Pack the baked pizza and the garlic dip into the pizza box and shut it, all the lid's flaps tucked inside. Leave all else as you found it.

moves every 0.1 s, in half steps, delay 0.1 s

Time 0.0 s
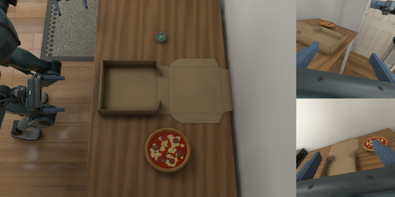C567 R426822394599510507506513401110e339870349 L421852508534508406406498466110e359901591

hold
B501498500
B505494501
B511489502
B517483503
B521477503
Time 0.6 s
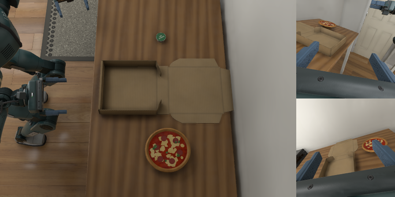C567 R429822391599510508506512401110e341870346 L423852505534508406406498466110e361901589

B525473504
B528470504
B530467505
B531466505
B532465505
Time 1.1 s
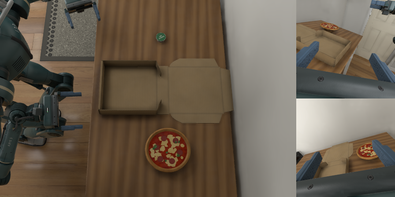C567 R445822376599510509508512401110e357870331 L437852490536508407407498464110e372901573

B532466505
B531467505
B528470504
B525473504
B521477504
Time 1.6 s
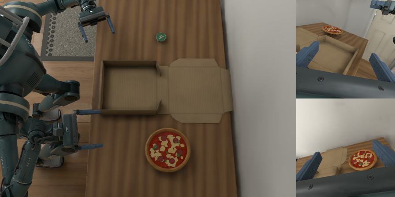C567 R463823359599510511510513401110e376870312 L453853473537508408407498463110e387901555

B517482503
B512487502
B507492501
hold
hold
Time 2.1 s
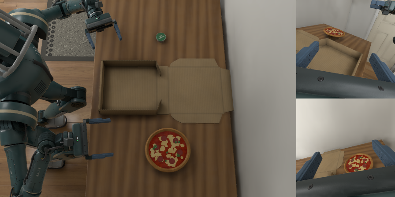C567 R471823352599510512511513401110e385870303 L460852466538508408408498462110e394901546

hold
hold
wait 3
L502502498500500502500
L508504493501500504500
L515506489505500507500
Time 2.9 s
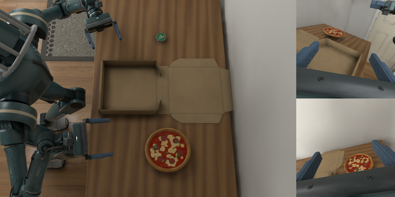C567 R471822353599510512511513401110e385870303 L460853466538509408408497462110e394901546

L519510486506500511500
L524516483507500516500
L531520480508500518500
L536524477512498521500
L542530478516494522500e542464503
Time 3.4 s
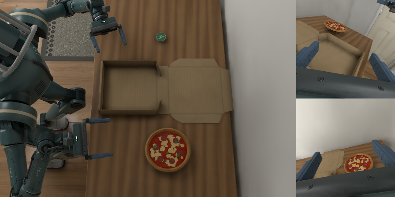C567 R471822353599510512510512401110e385870303 L466856462536518408408488462110e402897546

L547534481518490522500e544454505
L550538486521486525500e544450505
L553540493523482525500e542446505
L558542504526478524500e540442505
L562542517526474522500e534442505
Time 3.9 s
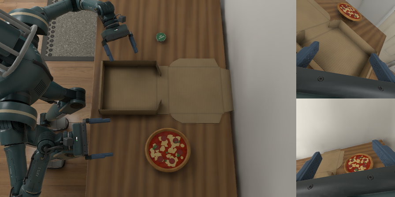C567 R471822353599510512510512401110e385870303 L479866457538542418417476449110e414885547

L563540530526470520500e530436504
L564536543527466516500e525434505
L565530557526462514500e519436506
L563522569524460511500e513440505
L557514576523460507500e509440504
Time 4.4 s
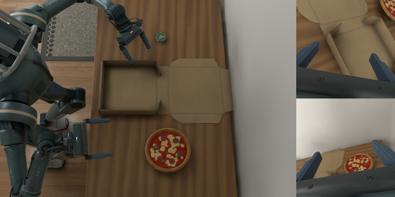C567 R471823353599510512510513401110e385870303 L497876467549568445442478422110e422867548

L553508579522460503500e505444505
L548502582518462502500e501448506
L540496580516464499500e499456504
L533490573513468499500e499466504
L526490561511474498500e495470503
